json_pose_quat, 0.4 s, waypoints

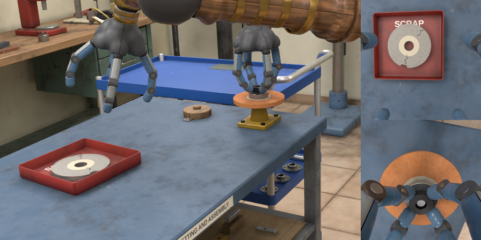R 656 80 118, 0 0 -100, -97 25 0, 33, tips 0 -26 179, 26 0 178, 0 27 178, -27 0 178. L 652 562 215, 31 17 -93, 84 -52 18, 169, tips 0 94 179, 95 0 179, 0 -94 179, -94 0 179. Camera -636 1204 585, 80 -52 -31, -57 -82 -8
{"right": {"position": [0.656, 0.080, 0.118], "rotation": [0.001, 0.613, -0.790, -0.001], "gripper": 0.033, "thumb": [0.000, -0.026, 0.179], "index": [0.026, 0.000, 0.178], "middle": [0.000, 0.027, 0.178], "ring": [-0.027, 0.000, 0.178]}, "left": {"position": [0.652, 0.562, 0.215], "rotation": [0.003, 0.851, 0.492, 0.182], "gripper": 0.169, "thumb": [0.000, 0.094, 0.179], "index": [0.095, 0.000, 0.179], "middle": [0.000, -0.094, 0.179], "ring": [-0.094, 0.000, 0.179]}}

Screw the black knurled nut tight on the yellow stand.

{"right": {"position": [0.656, 0.080, 0.119], "rotation": [0.001, 0.268, -0.963, 0.000], "gripper": 0.018, "thumb": [0.000, -0.014, 0.173], "index": [0.011, 0.000, 0.170], "middle": [0.000, 0.011, 0.170], "ring": [-0.011, -0.001, 0.170]}, "left": {"position": [0.651, 0.562, 0.215], "gripper": 0.170, "thumb": [0.000, 0.095, 0.179], "middle": [0.000, -0.095, 0.179], "ring": [-0.095, 0.000, 0.180]}}
